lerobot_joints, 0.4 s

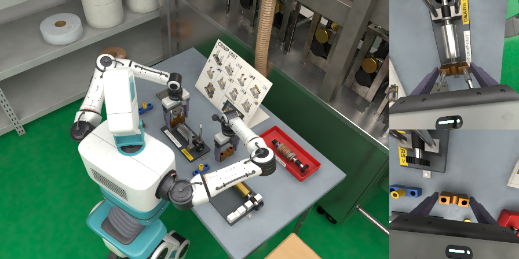R joints 103 38 -112 98 -82 75 -14, 476 -181 27, 0 0 -100, 95 -31 0, 100. L joints 113 25 -116 94 110 -73 133, 477 112 79, 0 0 -100, -95 31 0, 100. Torso joints 338. Base. Camera -440 -624 1422, 53 36 -77, 57 -82 0
{"right_j1.pos": 102.9, "right_j2.pos": 37.5, "right_j3.pos": -112.1, "right_j4.pos": 98.1, "right_j5.pos": -81.7, "right_j6.pos": 74.6, "right_j7.pos": -14.3, "right_grip.pos": 78, "left_j1.pos": 113.1, "left_j2.pos": 25.0, "left_j3.pos": -116.5, "left_j4.pos": 93.9, "left_j5.pos": 110.5, "left_j6.pos": -73.2, "left_j7.pos": 132.8, "left_grip.pos": 78, "t1.pos": 337.6, "forward.pos": 0.0, "left.pos": 0.0, "turn_left.pos": 0.0}

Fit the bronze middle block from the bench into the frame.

{"right_j1.pos": 102.9, "right_j2.pos": 37.5, "right_j3.pos": -112.1, "right_j4.pos": 98.1, "right_j5.pos": -81.7, "right_j6.pos": 74.6, "right_j7.pos": -14.3, "right_grip.pos": 47, "left_j1.pos": 113.4, "left_j2.pos": 25.0, "left_j3.pos": -116.2, "left_j4.pos": 93.7, "left_j5.pos": 110.8, "left_j6.pos": -73.8, "left_j7.pos": 132.6, "left_grip.pos": 78, "t1.pos": 337.6, "forward.pos": -0.2, "left.pos": 0.0, "turn_left.pos": 0.0}
